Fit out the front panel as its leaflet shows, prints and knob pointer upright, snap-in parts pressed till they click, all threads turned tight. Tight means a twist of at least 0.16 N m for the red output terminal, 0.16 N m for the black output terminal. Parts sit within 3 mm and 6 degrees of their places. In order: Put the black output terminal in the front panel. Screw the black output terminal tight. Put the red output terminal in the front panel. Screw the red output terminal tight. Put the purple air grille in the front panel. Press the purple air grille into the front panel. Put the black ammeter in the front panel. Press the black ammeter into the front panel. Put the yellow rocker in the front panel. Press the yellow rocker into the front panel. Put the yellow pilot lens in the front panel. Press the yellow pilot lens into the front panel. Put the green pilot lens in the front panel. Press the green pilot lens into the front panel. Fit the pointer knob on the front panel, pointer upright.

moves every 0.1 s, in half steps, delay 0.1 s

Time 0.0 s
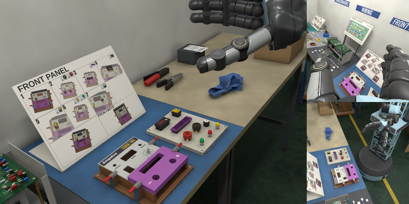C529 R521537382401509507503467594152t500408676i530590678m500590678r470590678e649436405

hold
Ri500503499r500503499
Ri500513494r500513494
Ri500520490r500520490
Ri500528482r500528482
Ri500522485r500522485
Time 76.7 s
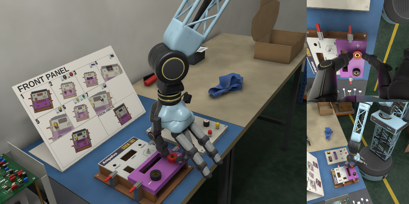C529 R504633414499600501566501425024t500474675i530625656m500521678r470626656e580477426

R502498501498616499500
R502498501498618499500e504496439
R502498501500618500500
R504498499500618500500
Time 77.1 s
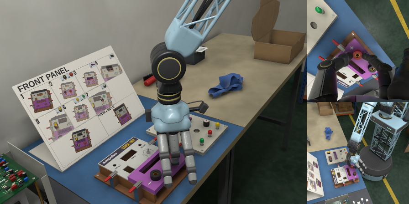C529 R504633414499600500491500400024t500474675i530625656m500521678r470626656e580477414

R504498499500618500500
R504498499500616500500
R505498497500614500500
R505498497498612499500
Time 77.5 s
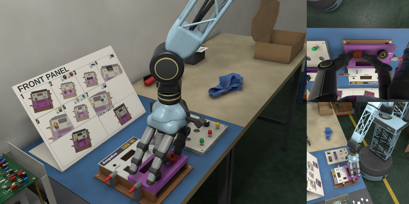C529 R504633414499600500428499431024t500474675i530625656m500521678r470626656e580477406

R505498497498612499500e504510437
R503498497499612498500
R503498495501612498500
R503498495500610500500
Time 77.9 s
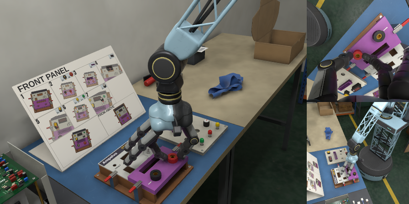C529 R504633414499600500401499512024t500475675i530625656m500522678r470626656e581480392

R503498495500608500500
R502498494500608500500e504520439
R501498496500608500500
R501498496500606500500
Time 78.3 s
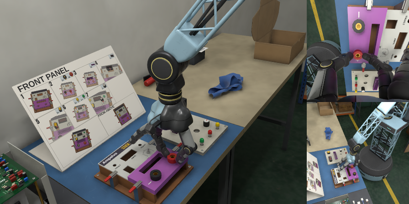C529 R505633414499600501436499577024t500475675i530625656m500522678r470626656e581483380

R501498496498604499500e504528443
R501498496498604499500
R499498496500602500500
R499498496500598500500
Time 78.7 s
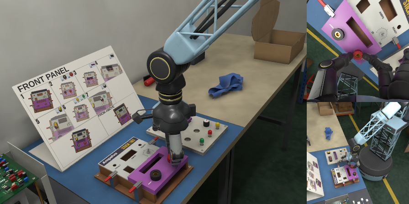C529 R505633414499600501494499600024t500475675i530625656m500522678r470626656e582488372

R501498496500598500500e504536445
R501498498500598500500e506542439
R501498498500598500500
R501498498498596499500e503536457
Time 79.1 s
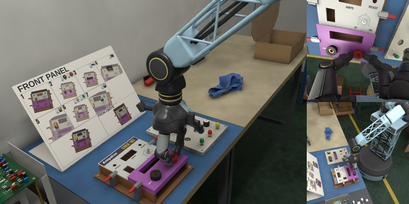C529 R505633414499600501566500575024t500475675i530625656m500522678r470626656e583496359

R501498498498594499500
R501498498500592500500
R501498498500594500500e505532466
R500498500500590500500e503538464
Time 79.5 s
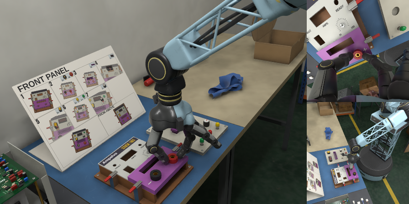C529 R505633413500600501596500527024t500475675i530625656m500522678r470626656e583501354

R500498500500578500500e504542462
R502498501500562500500
R502498501500536500500
hold
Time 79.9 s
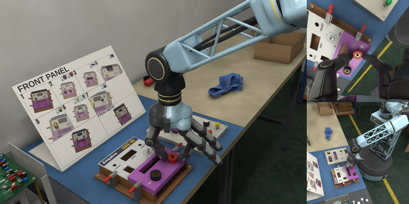C529 R505633413500600501597500476024t500474675i530625656m500521678r470626656e583509347

hold
Rt500512496m500481493r500499501
R502498501500496500500t500506498m500491497
R500498500500494500500t500499500m500499500r500500499
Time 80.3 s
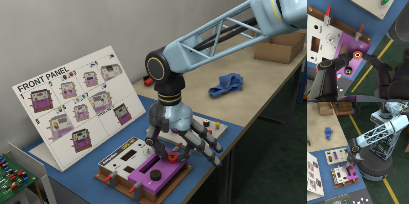C529 R505633413500600501597500474024t500474675i530625656m500521678r470625656e583510347

R500496500500492500500m500501500r500501499
R499496502500484500500r500501499e499500502
R499494502500462500500t500499500m500501500
R499496502500438500500
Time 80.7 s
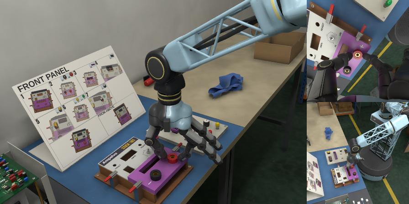C529 R505633413500600501599500483028t500472676i530625656m500524678r470626655e583509347

R501496502500420500500t500494500m500505500
R501498502500412500500t500495500m500507499r500499501e498472524
R500498500500408500500t500497500i500500501
R501500498500406500500t500499500m500503500
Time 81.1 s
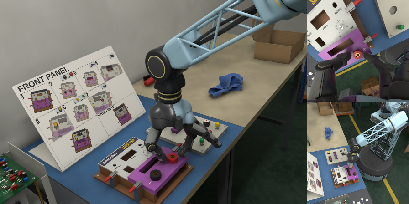C529 R505633414500600501589500546038t500468676i530625656m500530678r470625656e583502353

R500500500500406500500
R502500501500406500500r500500501e498470532
R500498500500406500500
R500498500500406500500
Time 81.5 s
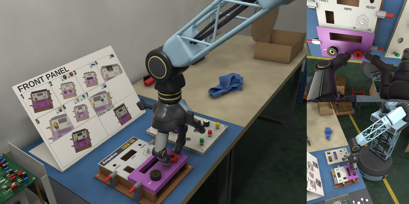C529 R505633414499600501541499591039t500468676i530625657m500530678r470626656e583496360

R499498502500404500500
R499500502500404500500e498472541
R501500498500402500500
R501498498500400500500
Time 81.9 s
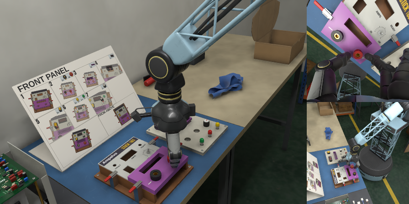C529 R505633414499600501484499599039t500468676i530625657m500530678r470625657e582491367

R500498500500398500500
R501498502500398500500e496476547
R499500502500398500500
R500500500500398500500
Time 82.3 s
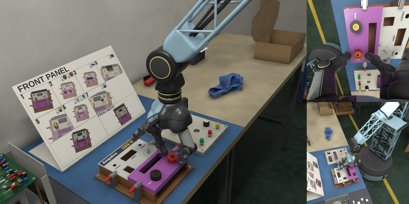C529 R505633414499600501417499556039t500468676i530625657m500530678r470625657e582484378

R500498500500396500500
R502498501500394500500
R500498500500394500500e497484551
R500500500501394498500
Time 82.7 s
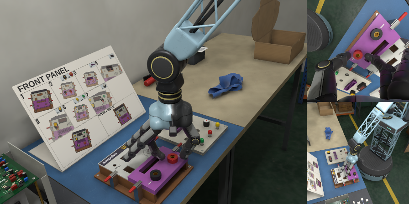C529 R505632414499600501401499485039t500468676i530625657m500530678r470625657e581480390

R500500500501392498500
R500498500498390499500
R501500502498390499500
R500500500500390500500e497492553
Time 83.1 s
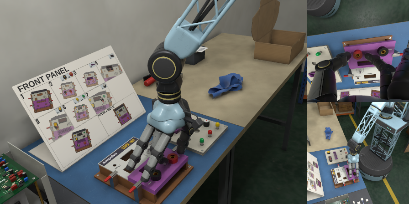C529 R505632414500600500432500427039t500468676i530625657m500530678r470625657e581478398

R500500500500388500500
R500498500500386500500
R501500502498384499500e497498557
R500500500498384499500
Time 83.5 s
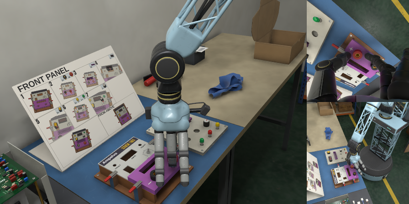C529 R504633414500600501505501400039t500468676i530625657m500530678r470625657e580476409

R501500498500384500500
R499500502500384500500
R501500502500386500500
R500502500500388500500e498508553
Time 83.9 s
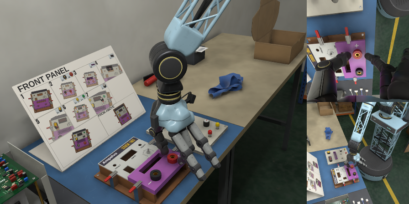C529 R505633414500600501582501443039t500468676i530625657m500530678r470625657e580477424

R500502500500400500500
R501504498498424499500
R500504500498452499500
R500502500500478500500
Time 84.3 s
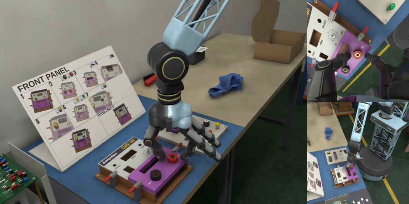C529 R505633414500600501600500496039t500468676i530625657m500530678r470625657e580478432

R500500500500494500500
hold
hold
R500500500500502500500t500501500m500498500
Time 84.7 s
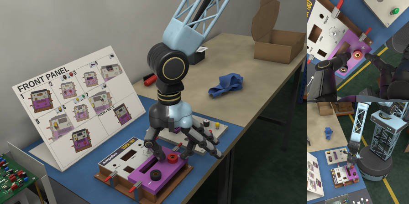C529 R504633414500600501600500499039t500468676i530625657m500530678r470625657e579479433

R501500498500504500500t500504500m500495500
R501500498500506500500m500495500
R500500500500506500500t500504500m500495500
R500498500500504500500t500504500m500495500
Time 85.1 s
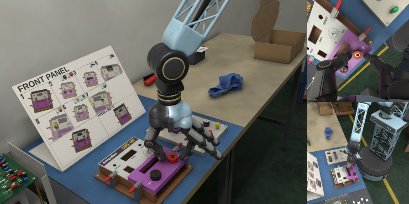C529 R505633414500600501600500496031t500471676i530625657m500526678r470625657e579479432

R500498500500504500500t500504500m500495500
R500500500500506500500t500504500m500494500
R501500498500506500500t500505499i500498502m500491497r500498501
R500500500500504500500t500510496i500493506m500482493r500495504
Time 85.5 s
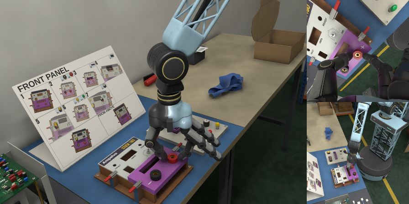C529 R504633414500600501600500493027t500473676i530625657m500523679r470625657e579478432

R500500500500504500500t500516494m500475489r500492507
Ri500493506r500492506
Rt500516494i500492506m500475489r500492506
Ri500492506m500475490r500492506
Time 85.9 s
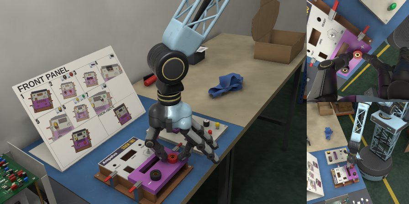C529 R504633414500600501600500491024t500474675i530618663m500522678r470616664e579478431

Ri500492506r500492505
Ri500492505r500492505
Ri500507494r500509493
Ri500506495r500509493
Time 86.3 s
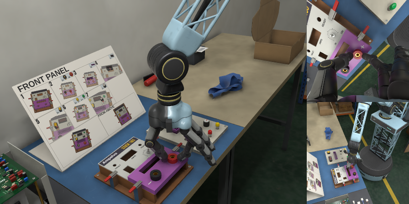C529 R504633414500600501600500491024t500475675i530608670m500522678r470608669e579478431

Ri500509493r500509493
Ri500509493r500509493
Ri500509493r500506495
Rr500505496
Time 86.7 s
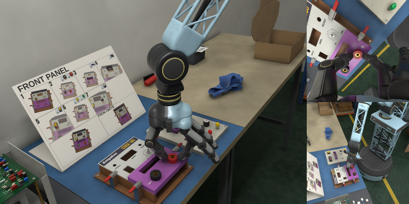C529 R504633414500600501600500491024t500475675i530619661m500522678r470620660e579478431

Ri500505495r500505496
hold
hold
hold
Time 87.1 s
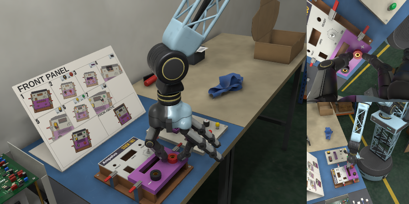C529 R504633414500600501600500491024t500475675i530625656m500522678r470627655e579478431

R500498500500524500500
R500498500500550500500
R502498501500582500500
R502498501500602500500
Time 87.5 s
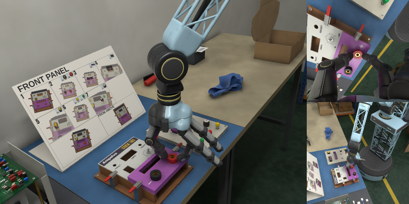C529 R504633414500600501592500460024t500474675i530626655m500522678r470627655e580478427

R502498501500612500500
R502498501500614500500
R502498501500616500500
R504498501501616498500
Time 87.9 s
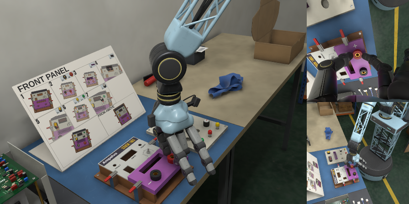C529 R504633414499600500536500407024t500474675i530626655m500521678r470627655e580477417

R504498499501616498500e502500436
R504500499500614500500
R504498499500614500500
R505498497500614500500
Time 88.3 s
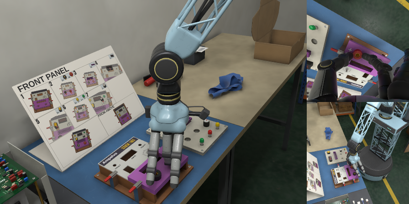C529 R504633414499600500467500406024t500474675i530626655m500522678r470627655e580477408

R505498497501614498500e503508435
R505498497501612498500
R503500497500610500500
R503498497500610500500e506514439
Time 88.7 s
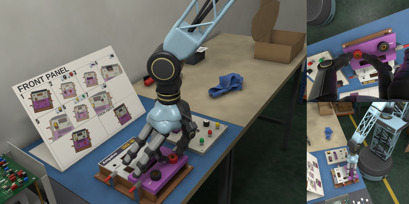C529 R504633414500600500409500458024t500474675i530626655m500522678r470627655e580479397

R503498495500610500500
R503498495500608500500
R503498495500606500500
R502498494500604500500e505522441
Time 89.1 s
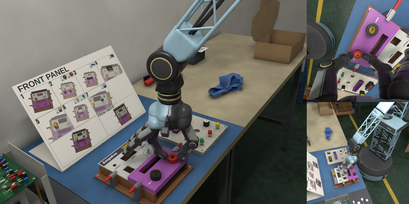C529 R505633414499600500409499541024t500475675i530626655m500522678r470627655e581483383

R502498494500604500500
R502498494500604500500
R499498496500602500500e504528445
R499498496500600500500
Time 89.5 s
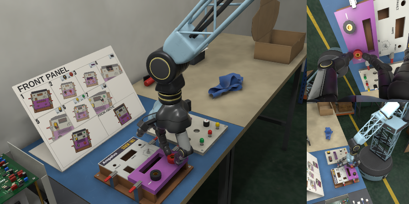C529 R505633414500600501459499591024t500475675i530626655m500522678r470627655e582488372

R499498496500598500500
R499498496500596500500e504532452
R499498496500596500500
R499498496500596500500
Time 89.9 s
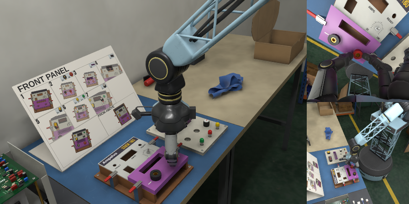C529 R505633414500600501526499597024t500475675i530626655m500522678r470627655e582494363

R499498498500596500500e503532457
R499498498500592500500
R499498498502584501500
R500498500500570500500e503526472
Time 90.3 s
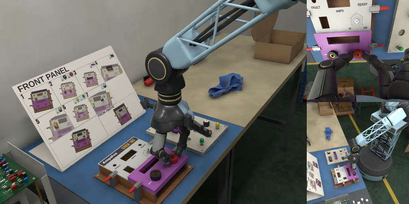C529 R505633413500600501579499562023t500475675i530626655m500522678r470627655e583500356

R500498500500554500500
R500498500500540500500
R500498500500534500500
R500498500500530500500
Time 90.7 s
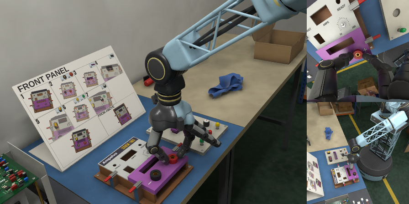C529 R505633413500600501594500533023t500475675i530626655m500522678r470627655e583503352

R500498500500528500500
R500498500500528500500
R500498500500530500500e501514488
R500498500500530500500
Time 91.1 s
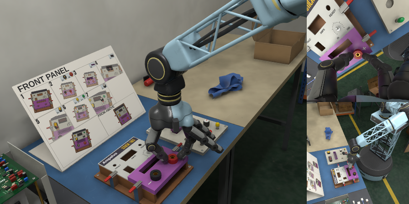C529 R505633413500600501599500516023t500475675i530626655m500522678r470627655e583505351

R500498500500530500500
R502498501500530500500
R502498501500530500500
R500498500500530500500
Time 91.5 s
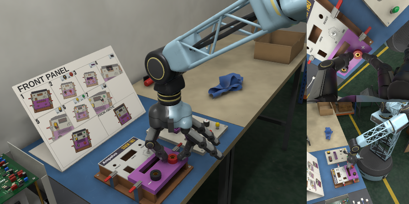C529 R505633413500600501600500492023t500475675i530626655m500522678r470627655e583507349

R500498500500530500500e501514490
R500500500500522500500
R500500500500516500500
R500500500500512500500
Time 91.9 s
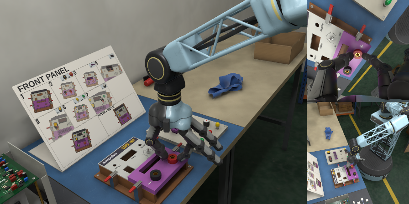C529 R505633413500600501598500478023t500476675i530626655m500522678r470627655e583509347

R500500500500510500500
R500500500500510500500
R500500500500498500500
hold
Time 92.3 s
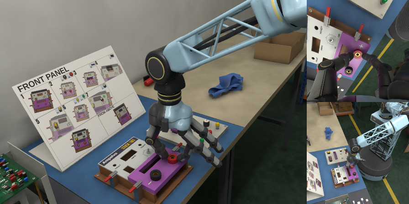C529 R505633413500600501596501473022t500476675i530626655m500522678r470627655e584509347

hold
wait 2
R500490500t500509497i500499501m500485494r500501499
R500482500t500501499i500500501m500497499r500501500
R501470504500496500500t500499500i500500499m500501500
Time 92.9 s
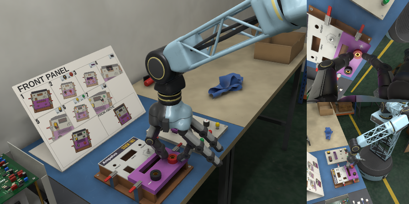C529 R505632413500600501597501475020t500477674i530626655m500521678r470627655e584508347

R501468511500490500500i500500499
R505472535500480500500t500492502i500499501m500510502r500501499
R510480558500472500500t500489501m500510500e487478534
R516488583501466498500t500487501i500500501m500512500e477480548
